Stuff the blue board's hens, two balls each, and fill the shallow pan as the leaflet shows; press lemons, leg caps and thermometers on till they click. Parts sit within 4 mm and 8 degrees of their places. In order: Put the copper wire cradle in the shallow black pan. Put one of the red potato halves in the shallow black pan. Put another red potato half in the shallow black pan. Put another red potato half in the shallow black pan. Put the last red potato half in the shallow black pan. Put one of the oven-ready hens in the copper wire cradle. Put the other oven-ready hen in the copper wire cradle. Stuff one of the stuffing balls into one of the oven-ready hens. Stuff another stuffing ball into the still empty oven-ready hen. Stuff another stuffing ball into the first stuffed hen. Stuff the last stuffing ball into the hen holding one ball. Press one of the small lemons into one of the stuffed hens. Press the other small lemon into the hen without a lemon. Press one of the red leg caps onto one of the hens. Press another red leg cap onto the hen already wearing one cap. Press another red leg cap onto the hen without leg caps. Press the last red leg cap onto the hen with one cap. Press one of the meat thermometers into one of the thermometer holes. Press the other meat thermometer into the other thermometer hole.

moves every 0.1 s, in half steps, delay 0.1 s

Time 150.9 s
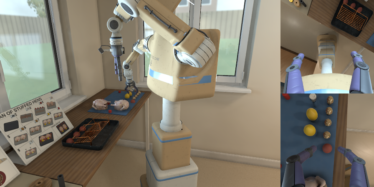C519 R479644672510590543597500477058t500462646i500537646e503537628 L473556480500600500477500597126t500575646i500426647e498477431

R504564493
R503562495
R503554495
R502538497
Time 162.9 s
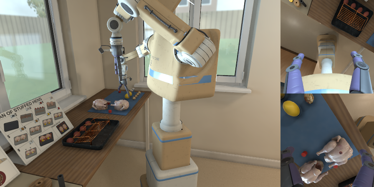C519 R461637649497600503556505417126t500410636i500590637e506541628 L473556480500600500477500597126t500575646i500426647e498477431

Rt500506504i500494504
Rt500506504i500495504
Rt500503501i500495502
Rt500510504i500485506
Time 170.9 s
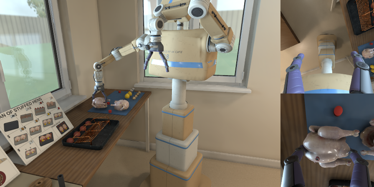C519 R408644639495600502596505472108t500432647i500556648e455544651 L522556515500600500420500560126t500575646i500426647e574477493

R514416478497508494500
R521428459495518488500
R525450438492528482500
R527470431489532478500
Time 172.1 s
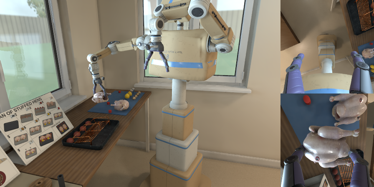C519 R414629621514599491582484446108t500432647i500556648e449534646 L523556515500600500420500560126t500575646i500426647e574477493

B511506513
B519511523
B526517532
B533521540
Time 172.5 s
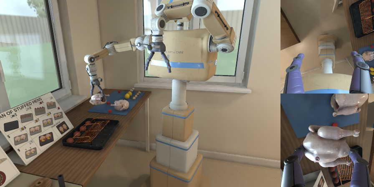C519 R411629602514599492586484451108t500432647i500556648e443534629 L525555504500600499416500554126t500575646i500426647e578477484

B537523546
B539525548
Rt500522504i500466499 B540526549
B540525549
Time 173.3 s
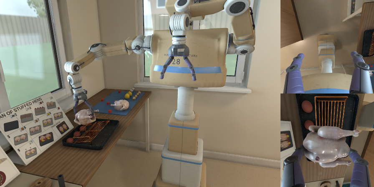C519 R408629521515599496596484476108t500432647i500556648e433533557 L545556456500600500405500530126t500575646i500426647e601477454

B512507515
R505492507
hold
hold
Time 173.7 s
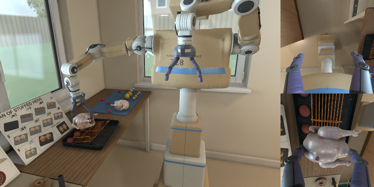C519 R409629514516599496596484479108t500432647i500556648e433534549 L548555454500600500404500528126t500575646i500426647e603477451

hold
hold
R510512503501502503500 L505498498
R511534509503502504500
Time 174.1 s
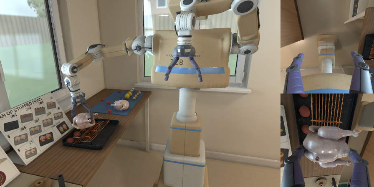C519 R410630514515599497596485478108t500432647i500556648e433535550 L548556453500600500404500527126t500575646i500426647e603477451

R514546508503502504500
R514546503
R513542501
R513534498
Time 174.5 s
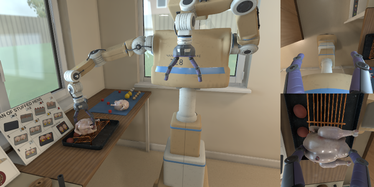C519 R411642515514599498596486477108t500432647i500556648e435544549 L548555453500600500404500528126t500575646i500426647e603477451

R512524500
R508514502
R505504503
hold
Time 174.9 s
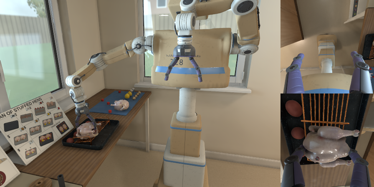C519 R413647514514599498596486477108t500432647i500556648e436548547 L548555453500600500404500528126t500575646i500426647e603477451

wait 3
Rt500521504
R503494499
R504494497
hold
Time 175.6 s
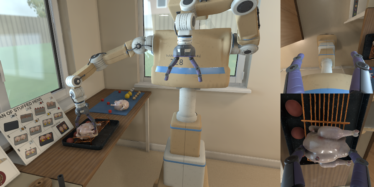C519 R412647514513599498596486477108t500431647i500556648e436549547 L548555453500600500404500528126t500575646i500426647e603477451

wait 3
R505496503t500517503i500472500
Rt500507502i500488501
Rt500499500i500501500
Rt500498500i500502500
hold
hold
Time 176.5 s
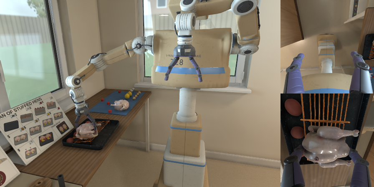C519 R413647514513599498596486477115t500427646i500559648e436549547 L548555453500600500404500528126t500575646i500426647e603477451

R503496502t500499501i500502501
Ri500503501
Rt500497500i500507501
Ri500508499
Rt500497498i500510499
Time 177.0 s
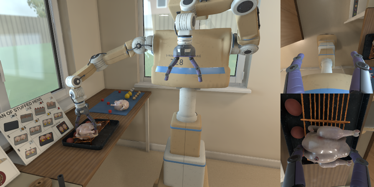C519 R413647513513599498596486477124t500424647i500564649e436549547 L548555453500600500404500528126t500575646i500426647e603477451

Rt500501499
Rt500500499i500507498
Rt500500499i500505498
hold
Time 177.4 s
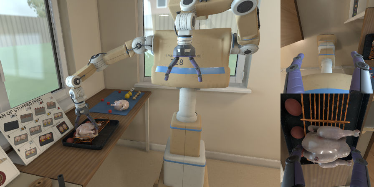C519 R413647513513599498596486477126t500424645i500574647e436549547 L548555453500600500404500528126t500575646i500426647e603477451

hold
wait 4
R503494502
R501480503
R497462505
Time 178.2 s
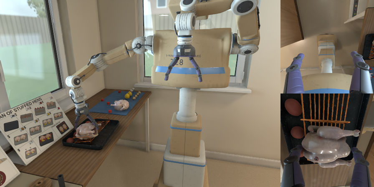C519 R412647513513599498596486477126t500423645i500576646e436548547 L548555453500600500404500528126t500575646i500426647e603477451

R494446506
R493436505t500499499i500501499
R496446507499486502500t500498499i500502499
R501460507500468504500t500499499i500501499
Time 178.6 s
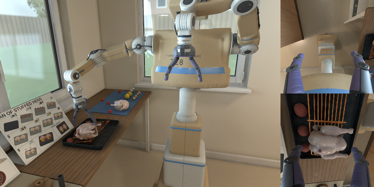C519 R410636514513599498597487478126t500423644i500577645e433538549 L548555453500600500404500528126t500575646i500426647e603477451

R507482508499454506500t500497499i500503498
R510500508499446506500
R512506507499444506500t500498499
R512506507498448508500
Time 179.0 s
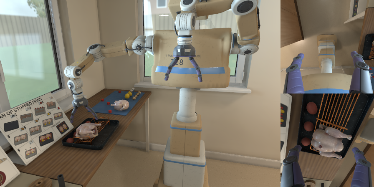C519 R410634515509600501599491514126t500419643i500579644e433534550 L548555453500600500404500528126t500575646i500426647e603477451

R510506508499460506500
R508502507500472504500
R505498503500484504500
R505496503
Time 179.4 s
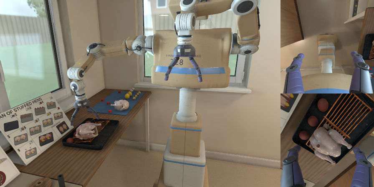C519 R411636516504600503591495541126t500419642i500580643e432531550 L548555453500600500404500528126t500575646i500426647e603477451

hold
hold
hold
B500500496
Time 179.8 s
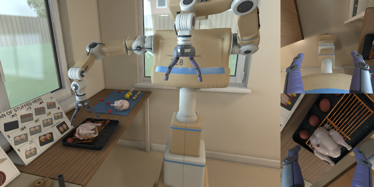C519 R412636515503600502591496541126t500419642i500580643e432531550 L548555453500600500404500528126t500575646i500426647e603477451

B498500486
B496500473
B494500461
B492500451
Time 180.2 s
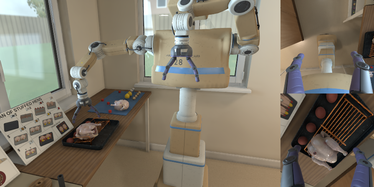C519 R412636529504600502594496534126t500419642i500580643e435531562 L543555457500600500406500535126t500575646i500426647e598477451

B491499442
B490499435
B489500429
B489500427
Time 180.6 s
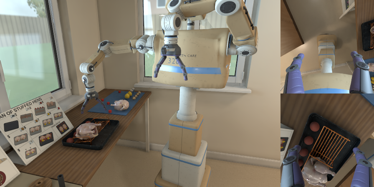C519 R418636565504600501599496515126t500419642i500580643e447531592 L532555468500600500415500553126t500575646i500426647e585477451

R506494501500500500500 B488500424
B488500425
B489499426
B490499433
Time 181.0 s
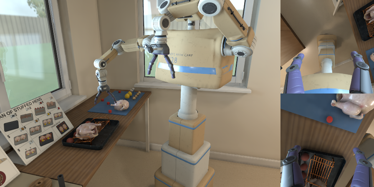C519 R434636603504600500600496492126t500419642i500580643e468532623 L524555483500600500429500570126t500575646i500426647e571477454

B490500438
B492500448
B493500457
B495500468
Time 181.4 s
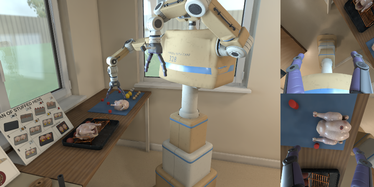C519 R450636628504600500597496476126t500419642i500580643e488532642 L519555495500600500441500581126t500575646i500426647e561477459

B497500480
hold
R504496500
hold
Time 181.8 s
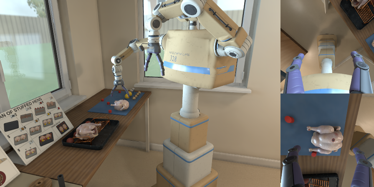C519 R454636633504600499596496473126t500419642i500580643e492532646 L518556498500600500444500583126t500575646i500426647e559477460

hold
hold
R508518502
R509540500
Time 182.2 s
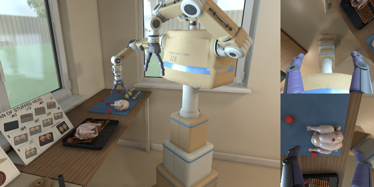C519 R454638633504600500596496473126t500419642i500580643e493534646 L518555498500600500444500583126t500575646i500426647e559477460

R509554500
R507558499499502502500
R508550498
R505532498
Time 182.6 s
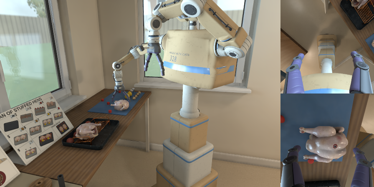C519 R455650633505600499596495472126t500419642i500580643e495547643 L518555498500600500444500583126t500575646i500426647e559477460

R503514499
hold
R504496500500500500500
Rt500508503i500495503
Rt500514504i500488504
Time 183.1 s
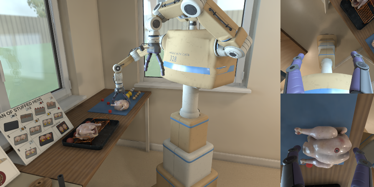C519 R455653633504600499596495472126t500419643i500580643e495549642 L518555498500600500444500583126t500575646i500426647e559477460

Rt500512503i500488503
Rt500506501i500490501
Ri500488500
Rt500501500i500496500
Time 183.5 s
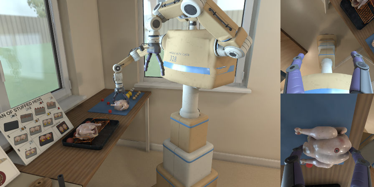C519 R455653633504600499596495472118t500433646i500567646e495549642 L518555498500600500444500583126t500575646i500426647e559477460

Rt500508500i500501500
Rt500504502i500493502
Rt500511503i500476503
Rt500518504i500460502
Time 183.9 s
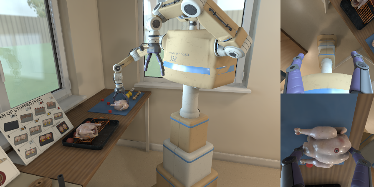C519 R455653633504600499596495472115t500434646i500566646e495549642 L518555498500600500444500583126t500575646i500426647e559477460

Rt500522503i500459500
Rt500524502i500460499
hold
hold
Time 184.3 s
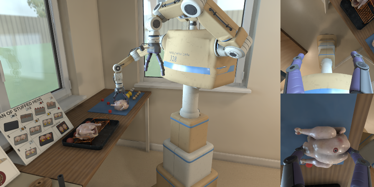C519 R456652633505600498596495472109t500436647i500562647e495549642 L518555498500600500444500583126t500575646i500426647e559477460

Ri500460499
R503492499
R503474499
R503452499
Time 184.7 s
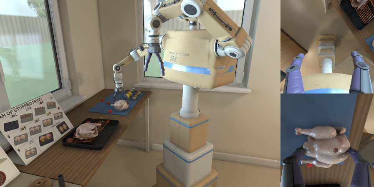C519 R455651633504600498596495472109t500436647i500562647e495548643 L518556498500600500444500583126t500575646i500426647e559477460

R504430500
R505414503500504500500
R506420506503520499500
R507436504503536499500
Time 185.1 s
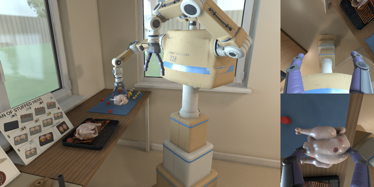C519 R455636634504600500594496466109t500436647i500562647e492529646 L518555498500600500444500583126t500575646i500426647e559477460

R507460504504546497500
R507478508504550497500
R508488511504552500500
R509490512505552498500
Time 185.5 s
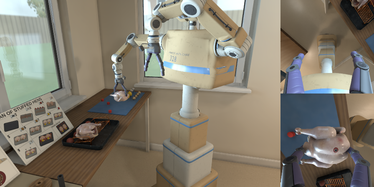C519 R456632635505600501575497434109t500436647i500562647e489521644 L518555498500600500444500583126t500575646i500426647e559477460

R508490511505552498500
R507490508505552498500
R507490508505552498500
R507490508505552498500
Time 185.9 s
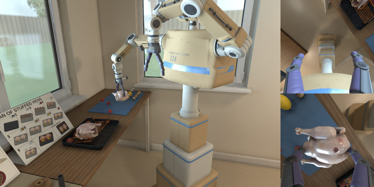C519 R456632637507600503543499410109t500436647i500562647e490523644 L518555498500600500444500583126t500575646i500426647e559477460

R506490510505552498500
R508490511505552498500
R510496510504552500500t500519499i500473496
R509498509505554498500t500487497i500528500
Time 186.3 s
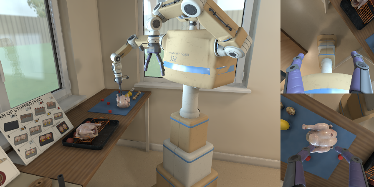C519 R457631639509600503504503400048t500459649i500524646e490524645 L518555498500600500444500583126t500575646i500426647e559477460

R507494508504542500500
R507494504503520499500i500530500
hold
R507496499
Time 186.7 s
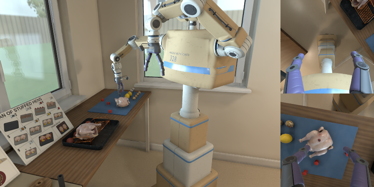C519 R456631640511599503485505401096t500443646i500556647e491527645 L518556498500600500444500583126t500575646i500426647e559477460

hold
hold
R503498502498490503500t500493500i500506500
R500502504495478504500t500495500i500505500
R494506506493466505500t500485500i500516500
